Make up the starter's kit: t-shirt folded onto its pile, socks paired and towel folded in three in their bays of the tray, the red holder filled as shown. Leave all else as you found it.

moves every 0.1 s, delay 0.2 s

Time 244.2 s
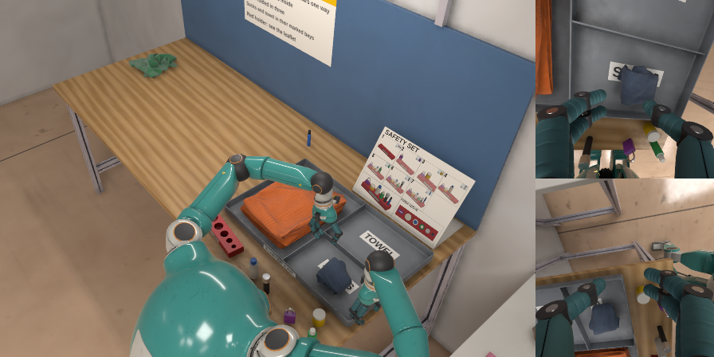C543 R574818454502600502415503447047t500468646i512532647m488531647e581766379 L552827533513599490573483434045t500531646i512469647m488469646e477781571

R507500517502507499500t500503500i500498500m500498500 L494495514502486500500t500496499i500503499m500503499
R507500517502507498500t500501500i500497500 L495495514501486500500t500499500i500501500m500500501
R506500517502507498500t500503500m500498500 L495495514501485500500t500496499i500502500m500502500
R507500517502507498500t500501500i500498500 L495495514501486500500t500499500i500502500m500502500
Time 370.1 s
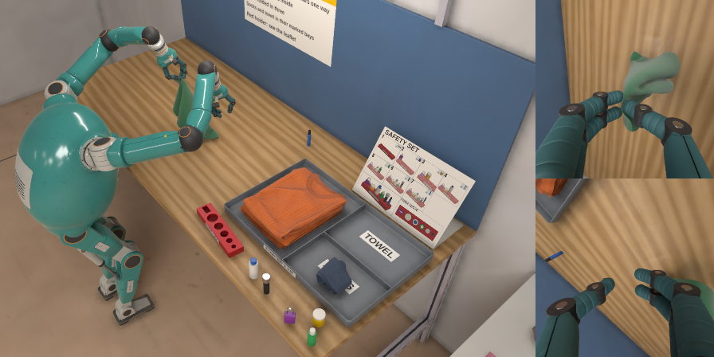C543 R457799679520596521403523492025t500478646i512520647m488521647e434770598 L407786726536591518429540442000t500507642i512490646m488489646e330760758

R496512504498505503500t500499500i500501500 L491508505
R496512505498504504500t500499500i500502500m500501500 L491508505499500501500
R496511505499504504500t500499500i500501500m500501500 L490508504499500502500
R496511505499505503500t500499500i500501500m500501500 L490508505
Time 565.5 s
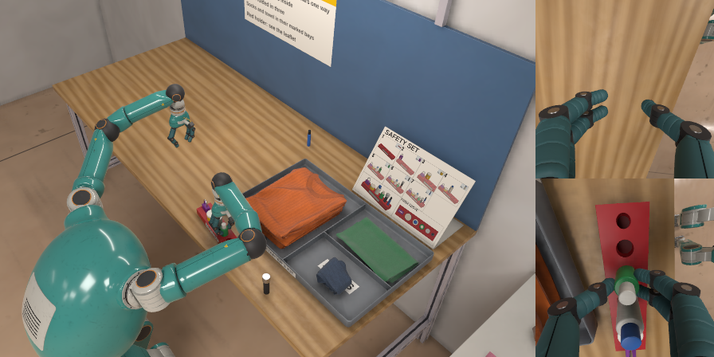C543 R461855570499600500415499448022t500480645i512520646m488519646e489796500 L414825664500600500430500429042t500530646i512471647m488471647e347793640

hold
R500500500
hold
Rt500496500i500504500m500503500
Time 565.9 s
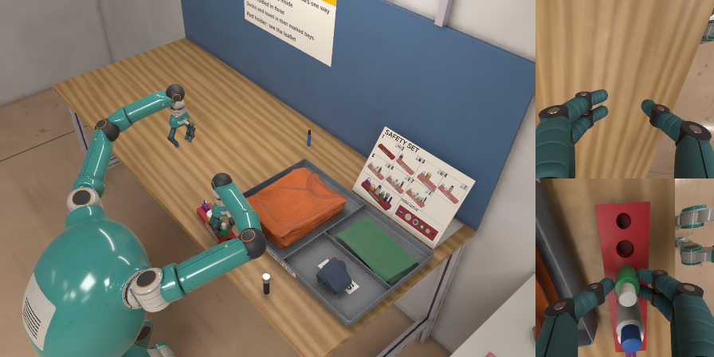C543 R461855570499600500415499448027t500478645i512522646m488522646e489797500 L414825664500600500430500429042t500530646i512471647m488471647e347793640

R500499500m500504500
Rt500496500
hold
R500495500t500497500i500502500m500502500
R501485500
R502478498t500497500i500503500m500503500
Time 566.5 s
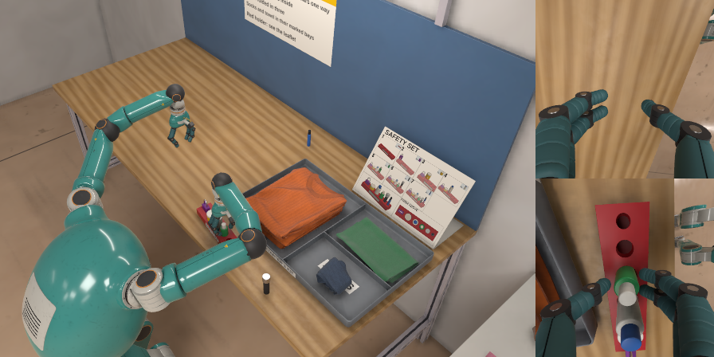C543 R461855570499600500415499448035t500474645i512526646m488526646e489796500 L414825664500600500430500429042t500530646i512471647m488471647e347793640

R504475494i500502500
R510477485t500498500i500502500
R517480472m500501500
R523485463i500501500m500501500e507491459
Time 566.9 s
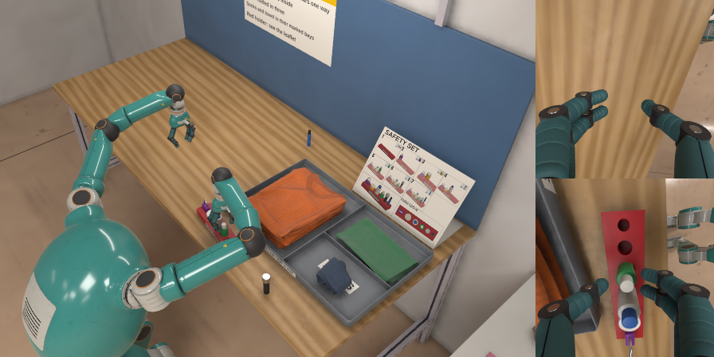C543 R462846568499600500415499448041t500471645i512528646m488528646e488793498 L414825664500600500430500429042t500530646i512471647m488471647e347793640

R525490460
R525493461500500499500
R524495463
R524498464
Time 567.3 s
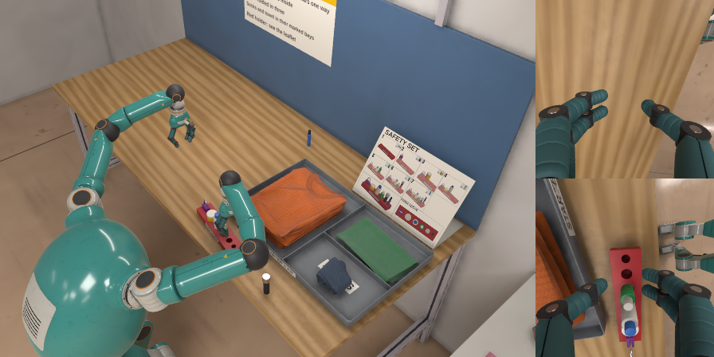C543 R471840554499600500415499448043t500469645i512529646m488529646e491790482 L414825664500600500430500429042t500530646i512471647m488471647e347793640

R524498464
R524498464
R524499464
R524499464
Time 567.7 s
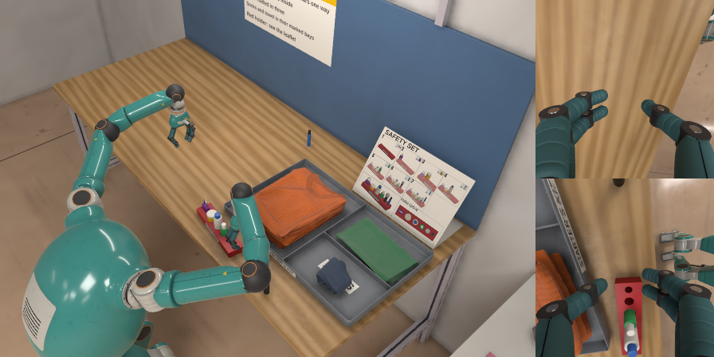C543 R482838537500600500415500448043t500469645i512530646m488529646e492791464 L414825664500600500430500429042t500530646i512471647m488471647e347793640

R524500464e490500465
R523501465
R521502468
R517503474
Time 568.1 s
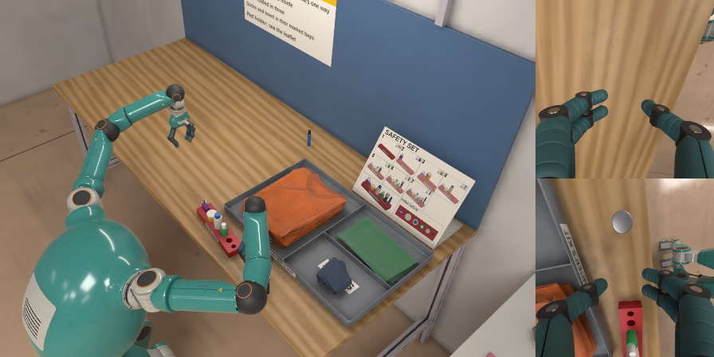C543 R492838521500600500415500448043t500469645i512530646m488529646e488792447 L414825664500600500430500429042t500530646i512471647m488471647e347793640

R512503481
R507502489
R503501496
R501500499
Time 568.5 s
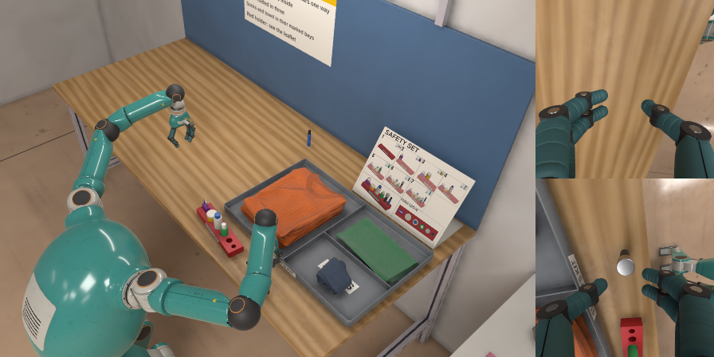C543 R499839509499600500415499448043t500469645i512530646m488529646e484793437 L414825664500600500430500429042t500530646i512471647m488471647e347793640

hold
hold
R500504500
R500509500
R501515499
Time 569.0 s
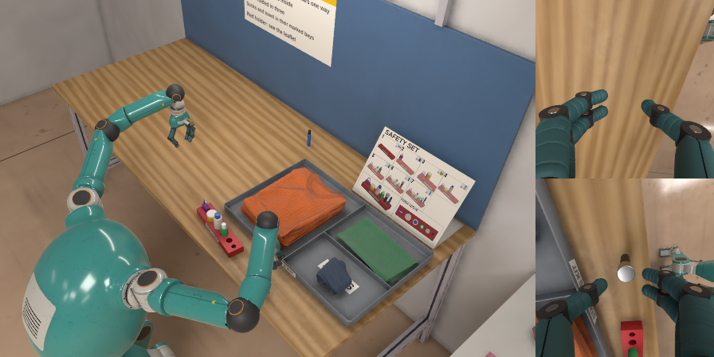C543 R500839508499600500415499448043t500469645i512530646m488529646e484793436 L414825664500600500430500429042t500530646i512471647m488471647e347793640

R501519499
R501522499t500503500i500497500m500498500
R500522499m500497500
R500520500m500498500
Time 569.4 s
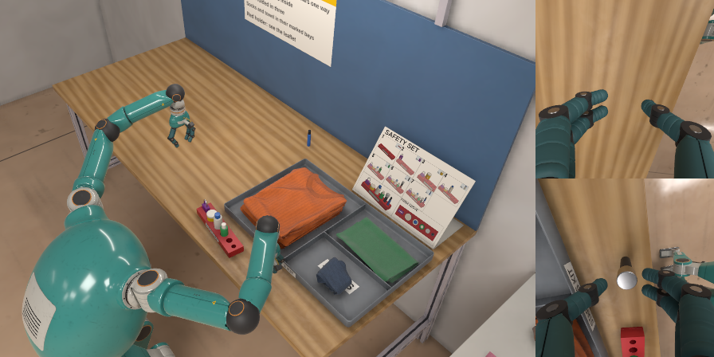C543 R501845508499600499415499448043t500469645i512530646m488529646e484795436 L414825664500600500430500429042t500530646i512471647m488471647e347793640

R500516500t500509498i500493499m500493499
R500511500t500501500i500499500m500499500
R500507500t500506499i500495499m500495499
Rt500498501i500501500m500501500
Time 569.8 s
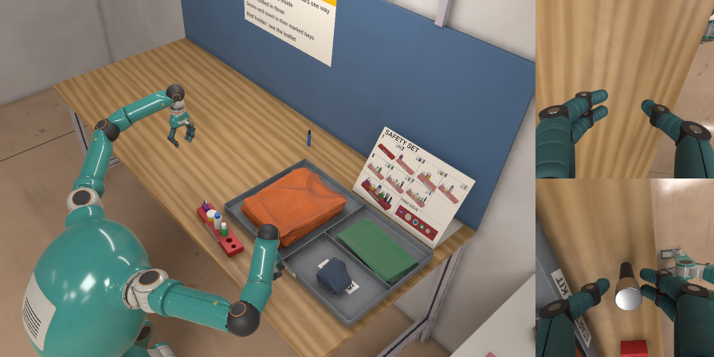C543 R501854508499600499415499448036t500473645i512526646m488526646e484796435 L414825664500600500430500429042t500530646i512471647m488471647e347793640

Rt500503500i500497500m500498500
Rt500500501m500498501
Rt500502500i500499500m500499500
Rt500500501i500499501m500499501
Rt500503500i500498500m500498500
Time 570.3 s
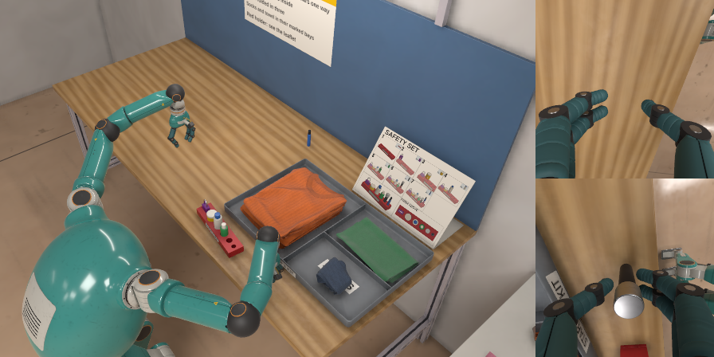C543 R501856508499600500415499448028t500478645i512522646m488523646e484797435 L414825664500600500430500429042t500530646i512471647m488471647e347793640

hold
Rt500503499
Rt500507498i500494499m500494499
Rt500501500i500499500m500499500
Rt500504499i500497499m500497499
Rt500502502i500497501m500497501
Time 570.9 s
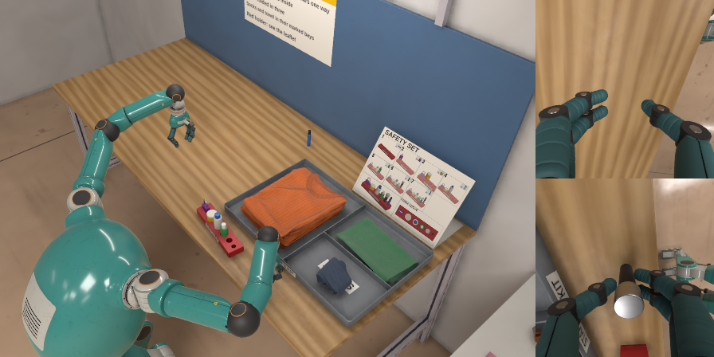C543 R501856508499600500415499448019t500483644i512518646m488519646e484797435 L414825664500600500430500429042t500530646i512471647m488471647e347793640

Rt500502501
Rt500497501i500497501m500497501
Rt500502499i500499499m500498499
Rt500510496i500494497m500493497
Rt500518493i500489495m500488495
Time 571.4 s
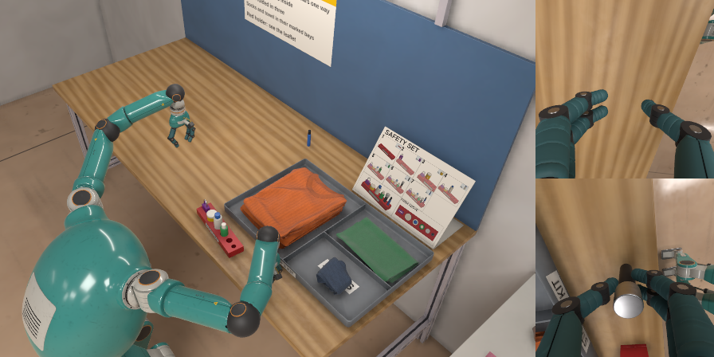C543 R501856508499600500415499448016t500483646i512516647m488517647e484797435 L414825664500600500430500429042t500530646i512471647m488471647e347793640

Rt500518492i500487495m500486495
Rt500517492i500487495m500486494
Ri500486495m500485494
Ri500487495
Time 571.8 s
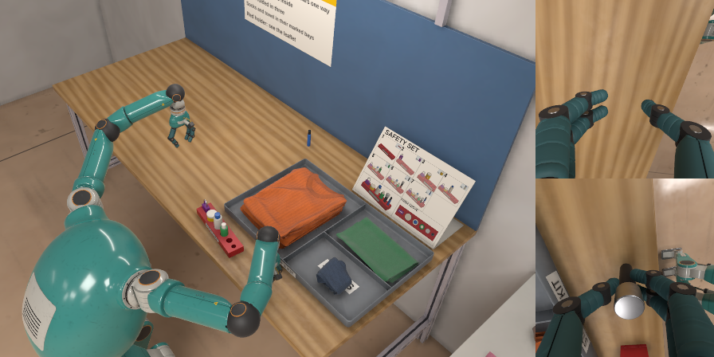C543 R501856508499600500415499448012t500486645i512514646m488516646e484797435 L414825664500600500430500429042t500530646i512471647m488471647e347793640

hold
hold
R500491501
R499481502
R497476506501500500500
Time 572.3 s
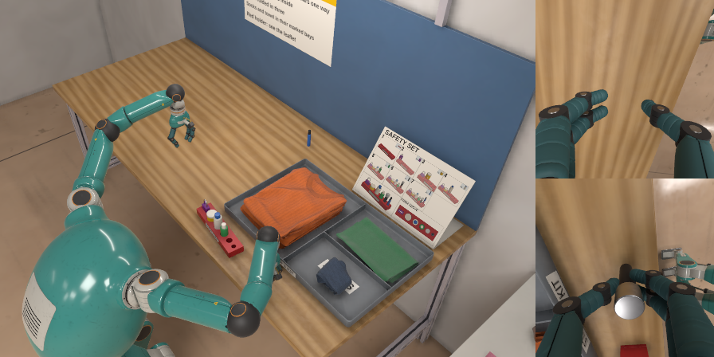C543 R501855508499600499415499448011t500486644i512514646m488515646e484797435 L414825664500600500430500429042t500530646i512471647m488471647e347793640

R493475512502500501500
R487478523503500502500e505492515
R481481533504500503500
R477487537504500503500
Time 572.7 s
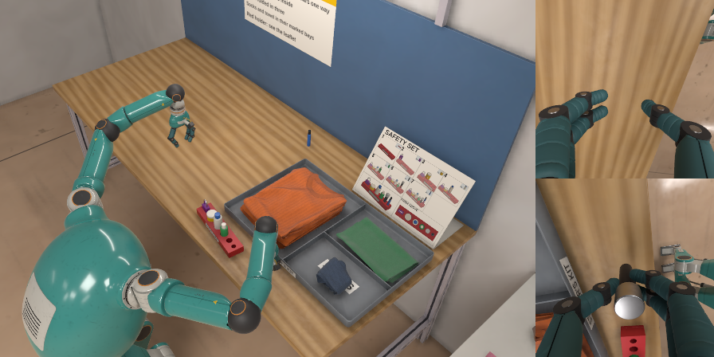C543 R499845512499600502415500448011t500486644i512514646m488515646e485795437 L414825664500600500430500429042t500530646i512471647m488471647e347793640

R476493537504500503500
R476496537505500503500
R476498536505500503500
R476499535505500503500
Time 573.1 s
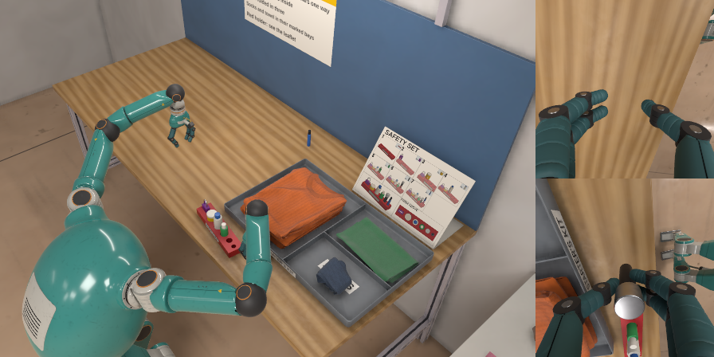C543 R489840528495600508415499448011t500486644i512514646m488515646e489793448 L414825664500600500430500429042t500530646i512471647m488471647e347793640

R476500535504500504500
R477500534504500504500e504498528
R478500533504500503500e502496526
R479504529504500502500
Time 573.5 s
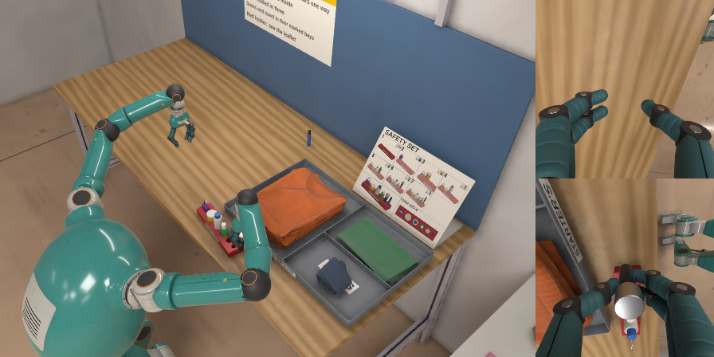C543 R478840544490598514415499448011t500486644i512514646m488515646e492793460 L414825664500600500430500429042t500530646i512471647m488471647e347793640

R482509524
R488511517
R492511511
R495510506
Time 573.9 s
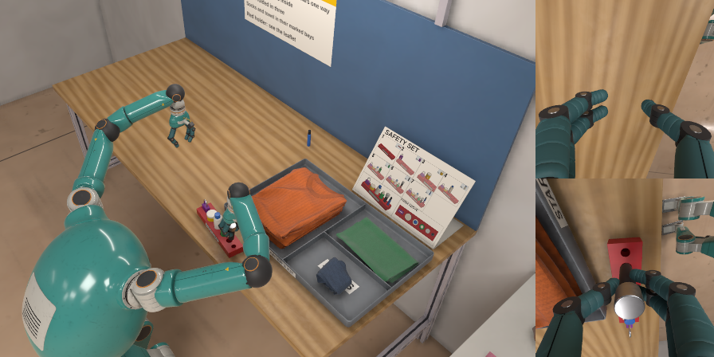C543 R469842556487598518415499447011t500486644i512514646m488515646e493793472 L414825664500600500430500429042t500530646i512471647m488471647e347793640

R497507503
R499505501
R500505500
hold
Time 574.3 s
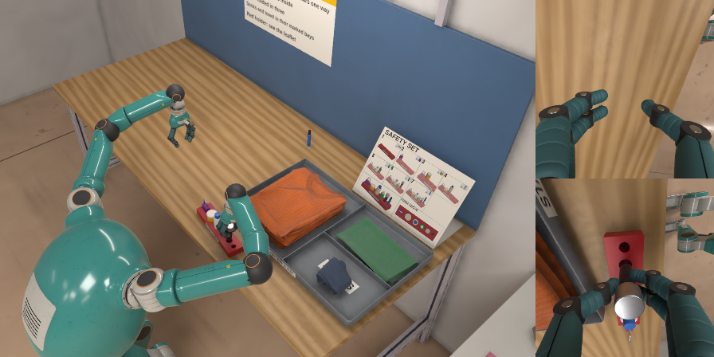C543 R467846559487597518415499448011t500486644i512514646m488515646e493794475 L414825664500600500430500429042t500530646i512471647m488471647e347793640

hold
hold
R501501499
R501502499
R501502499
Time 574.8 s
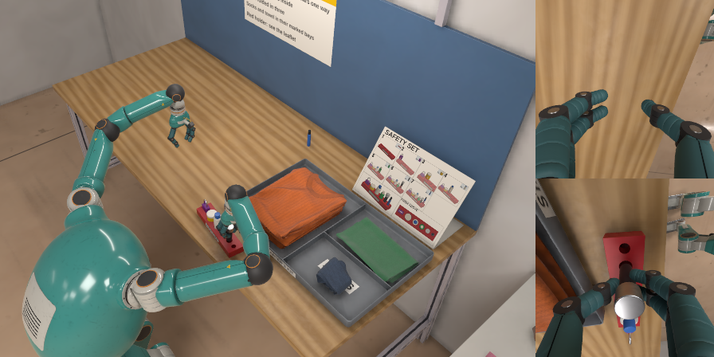C543 R467847559487597518415499448011t500486644i512514646m488515646e493795475 L414825664500600500430500429042t500530646i512471647m488471647e347793640

R500502500
R500502500
hold
R500501500499500499500
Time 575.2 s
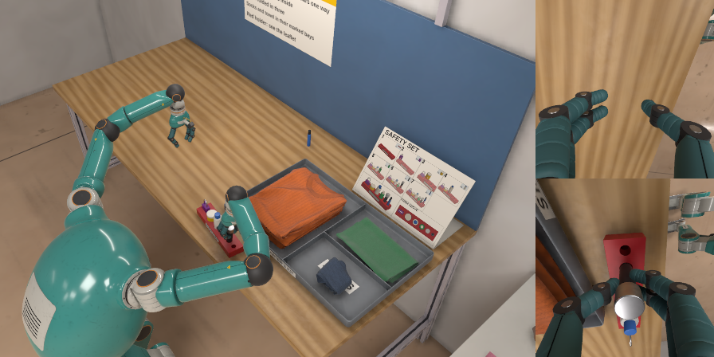C543 R468848558487597518415499448011t500486644i512514646m488515646e494795475 L414825664500600500430500429042t500530646i512471647m488471647e347793640

R500501500497500499500
R499500502496500498500
R498500503495500497500
R498500503494500496500
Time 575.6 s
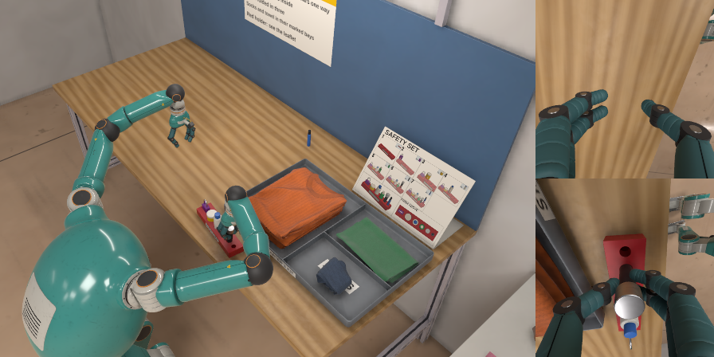C543 R468849558488598517415499448011t500486644i512514646m488515646e493795476 L414825664500600500430500429042t500530646i512471647m488471647e347793640

R498500503494500496500
R498500503495500496500
R498501503495500497500
R498502503495500497500
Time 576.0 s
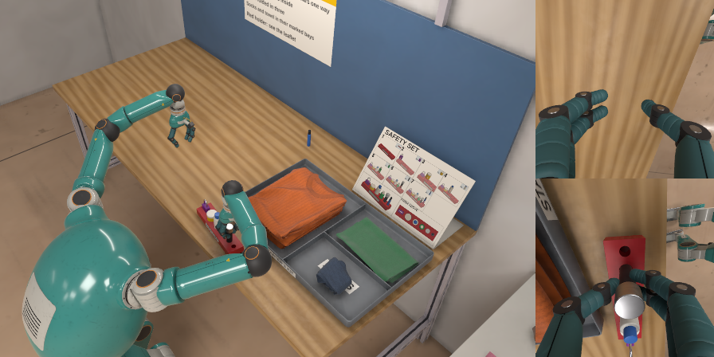C543 R467849560494599508415499448011t500486644i512514646m488515646e492794483 L414825664500600500430500429042t500530646i512471647m488471647e347793640

R498502502496500498500
R499502502497500498500
R499503501498500499500
hold
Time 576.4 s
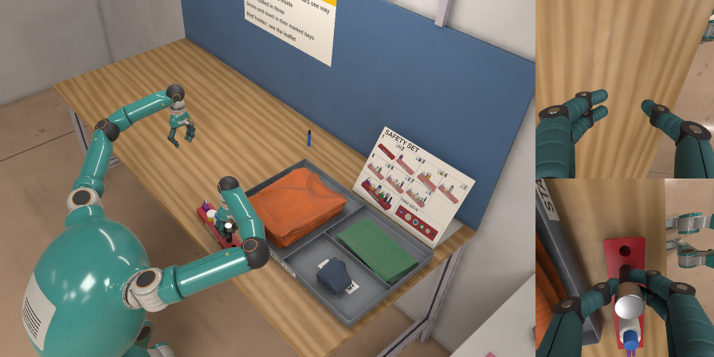C543 R466849561498600501415499448011t500486644i512514646m488515646e491793489 L414825664500600500430500429042t500530646i512471647m488471647e347793640

hold
hold
R500501500
R500503500
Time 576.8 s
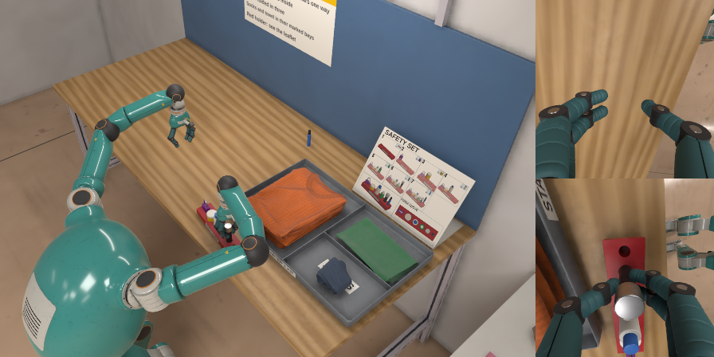C543 R466850561499600500415499448011t500486644i512514646m488515646e491793490 L414825664500600500430500429042t500530646i512471647m488471647e347793640

R500505500
R500505500
R500504500
R500504500
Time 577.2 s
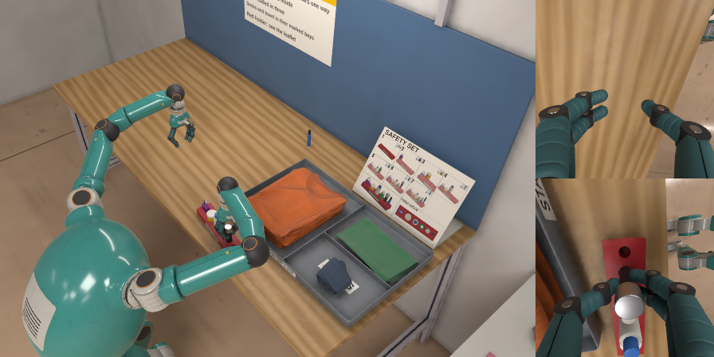C543 R466852561499600499415499448011t500486644i512514646m488515646e491794490 L414825664500600500430500429042t500530646i512471647m488471647e347793640

R500504500
R500503500
R500502500
R500502500
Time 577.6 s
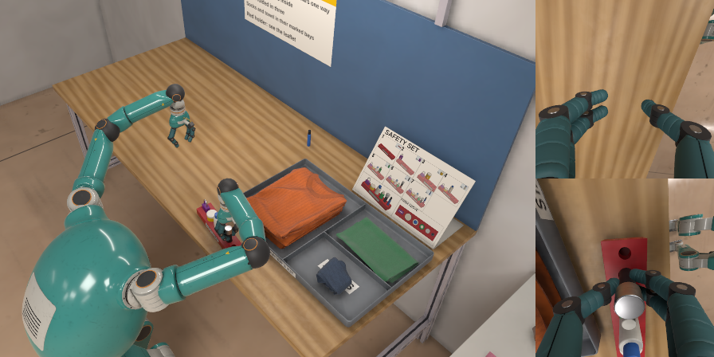C543 R466854561499600500415499448011t500486644i512514646m488515646e491795490 L414825664500600500430500429042t500530646i512471647m488471647e347793640

hold
R500501500
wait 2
Rt500508497i500494498m500492497
Rt500499500i500499500m500499500
Rt500498500i500501500m500501500
Rt500498500i500503500m500503500
hold
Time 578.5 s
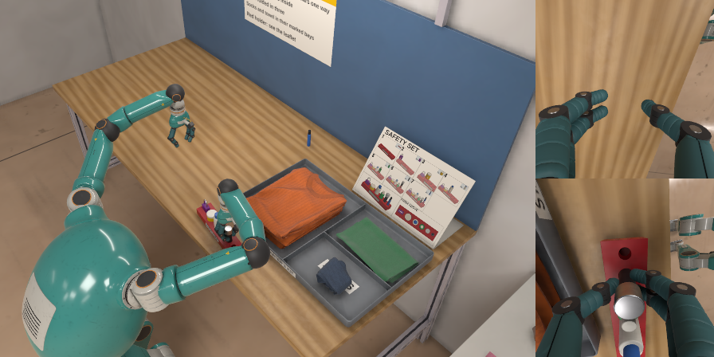C543 R466854561499600500415499448013t500485645i512515646m488516646e491795490 L414825664500600500430500429042t500530646i512471647m488471647e347793640

hold
Rt500496500i500504500m500504500
R500499500t500495500i500504500
Rt500495500m500502500
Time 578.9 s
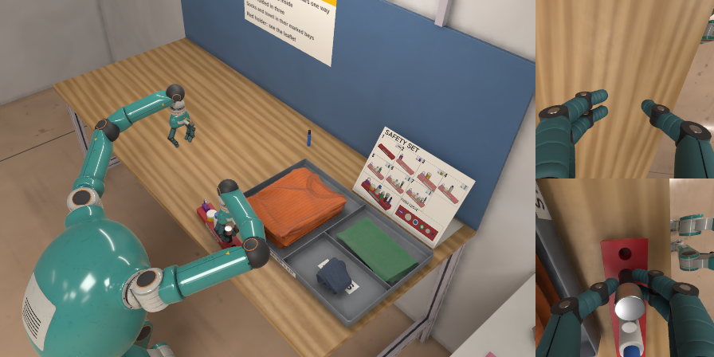C543 R466854561499600500415499448017t500483645i512517646m488519646e491795490 L414825664500600500430500429042t500530646i512471647m488471647e347793640

Rt500497501i500502501
Rt500495501i500504501m500503501
R500499500m500503500
hold
hold
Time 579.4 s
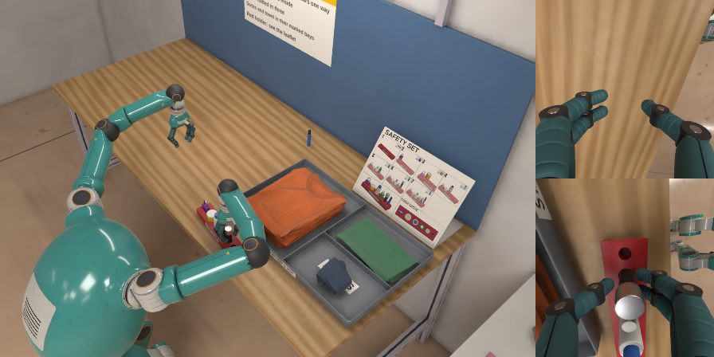C543 R466854561499600500415499448027t500477645i512522647m488522646e491795490 L414825664500600500430500429042t500530646i512471647m488471647e347793640

R500498500t500497500i500503500m500503500
R500496500i500503500
R500492500
R500488501
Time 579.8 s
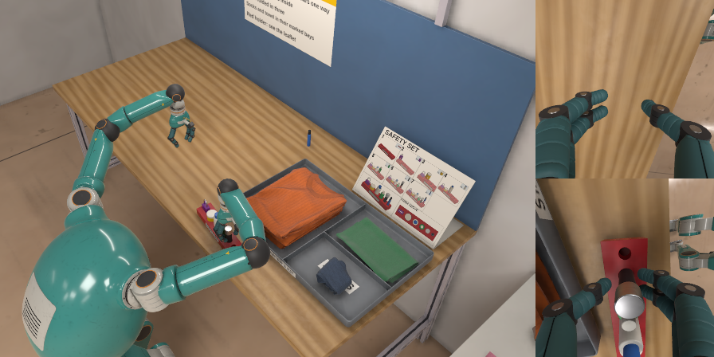C543 R466854561499600500415499448033t500474646i512524647m488525646e491795490 L414825664500600500430500429042t500530646i512471647m488471647e347793640

R500482501500500499500t500499500i500501500m500501500
R500477500m500501500
R500475500500499499500t500499500i500501500e496487499
R501478500501497498500m500501500e496487498
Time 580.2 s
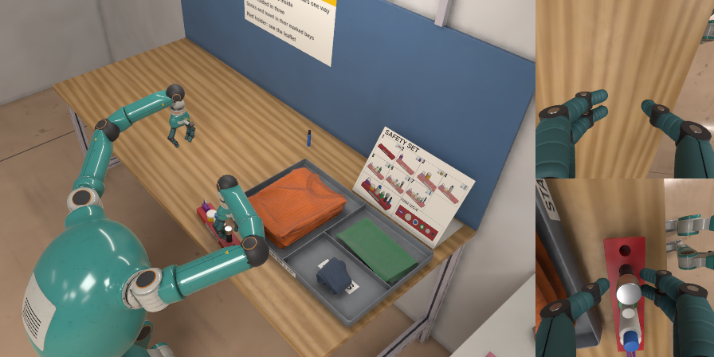C543 R466848561499600500415499448038t500472646i512527647m488527646e491792490 L414825664500600500430500429042t500530646i512471647m488471647e347793640

R502481501502494497500
R504483501503492496500
R506485502504490495500
R509487503504489494500
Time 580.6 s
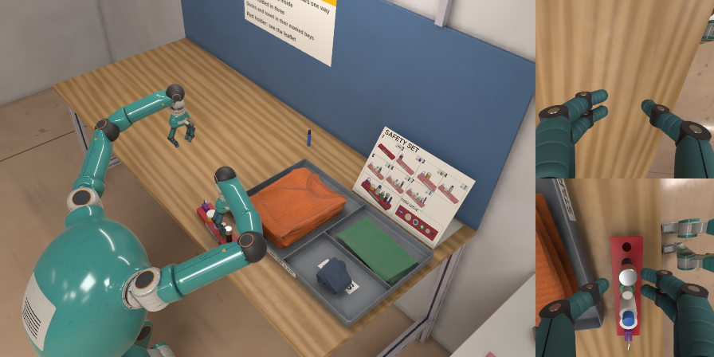C543 R467838561502600501417502444039t500471646i512527647m488527647e489787490 L414825664500600500430500429042t500530646i512471647m488471647e347793640

R512488504504489494500
R515490504505489494500
R517492505504489494500
R516495505504490495500
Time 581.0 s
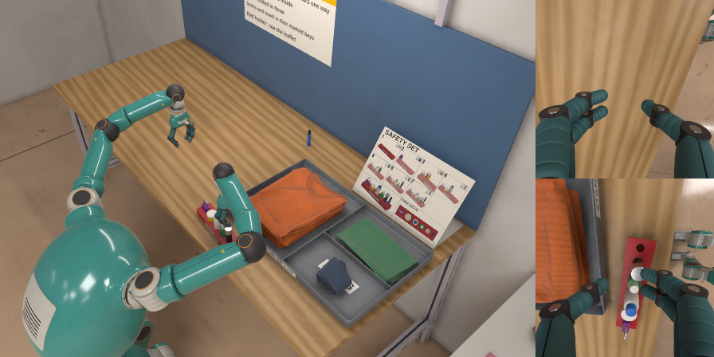C543 R471832562510599508428512432039t500471646i512528647m488528647e489785487 L414825664500600500430500429042t500530646i512471647m488471647e347793640

R514497505503493496500
R511499503502495497500
R507500502502497498500
hold
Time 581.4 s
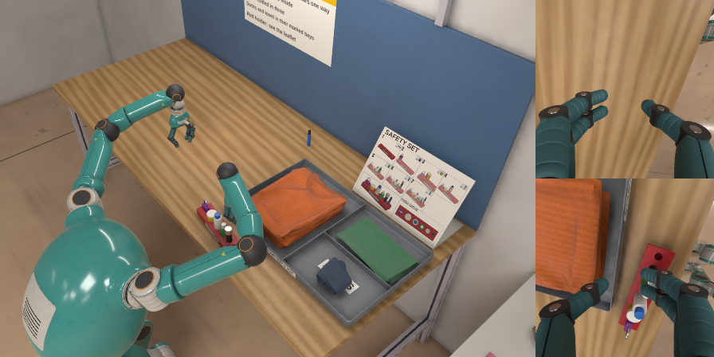C543 R478830565515598515440521423039t500471646i512528647m488528647e489786485 L414825664500600500430500429042t500530646i512471647m488471647e347793640

hold
hold
B501501501
B504504502
B508509505
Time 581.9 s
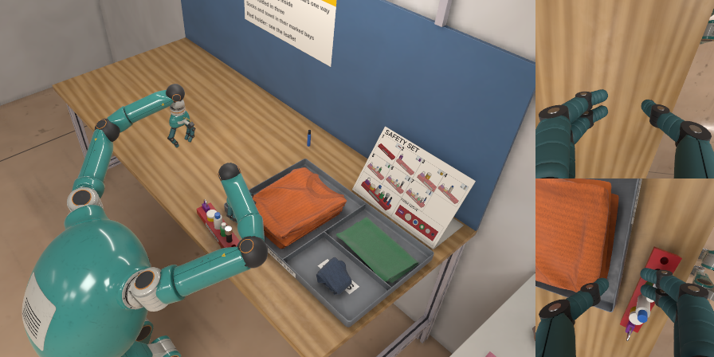C543 R480829565517597517442524422039t500471646i512528647m488528647e490786484 L414825664500600500430500429042t500530646i512471647m488471647e347793640

B512514508
B515519510
B518523512
B522526515
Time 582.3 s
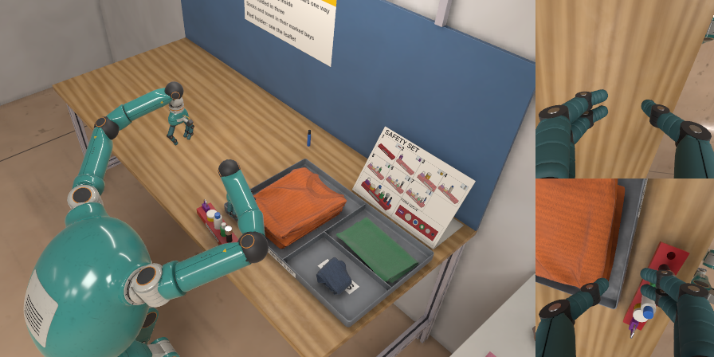C543 R479829571516597518443524421039t500471646i512528647m488528647e490786491 L411825669500600500431500428042t500530646i512471647m488471647e345793644

B525529517
B527532518
B528535519
B529536520
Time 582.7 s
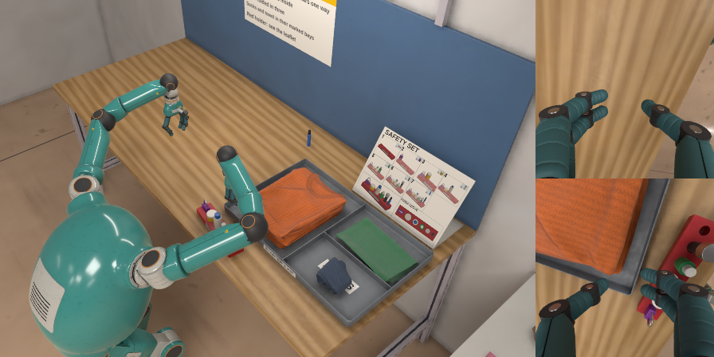C543 R475829591516597518447524419039t500471646i512528647m488528647e490786511 L404825686500600500434500425042t500530646i512471647m488471647e339793658

B531537520
B531537520
B530537520
B529536520
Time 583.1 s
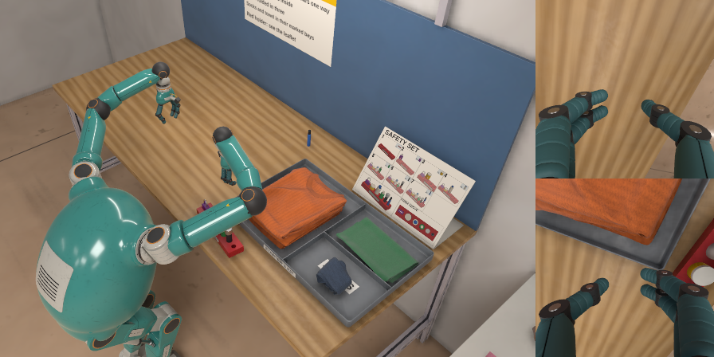C543 R469829619515597519452524416039t500471646i512528647m488528647e489786540 L392825709500600500439500421042t500530646i512471647m488471647e329793677

B528535519
B527532518
B525529517
R501500499500499500500 B522526515
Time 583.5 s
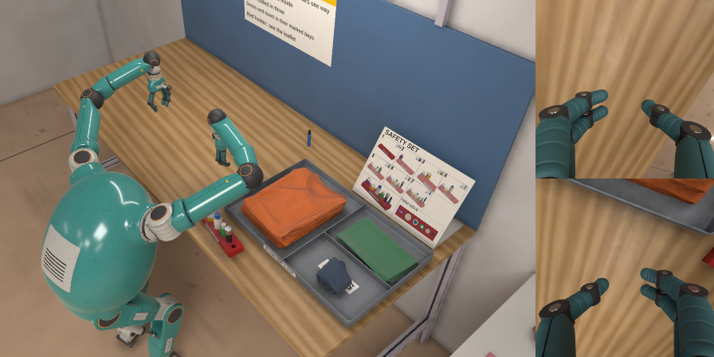C543 R461829646513597520457524413039t500471646i512528647m488528647e486786568 L379825732500600500444500417042t500530646i512471647m488471647e318793696

B519523513
B515519510
B512514508
B508509505
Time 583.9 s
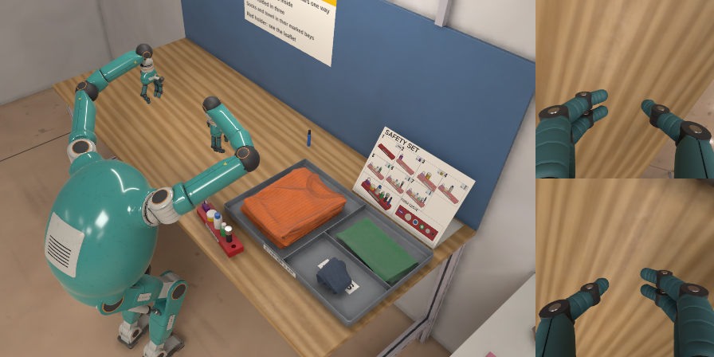C543 R455830667512597520462524411039t500471646i512528647m488528647e483786590 L368826748500600500447500415042t500530646i512471647m488471647e309793709

B504504503
hold
hold
hold
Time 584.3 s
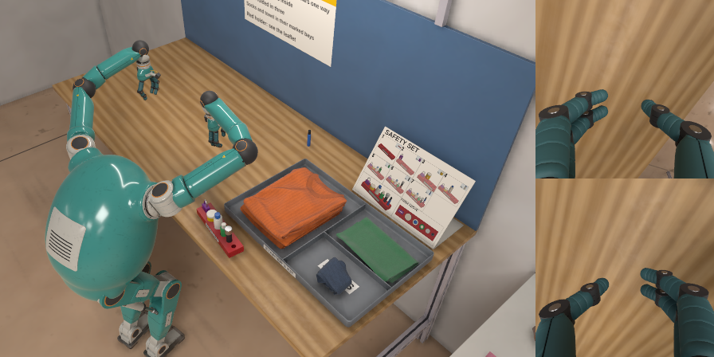C543 R452830674512597521464524410039t500471646i512528647m488528647e481786598 L364826754500600500449500414042t500530646i512471647m488471647e305793714

hold
R501500501
R506500502500498498500
R512500503500496495500
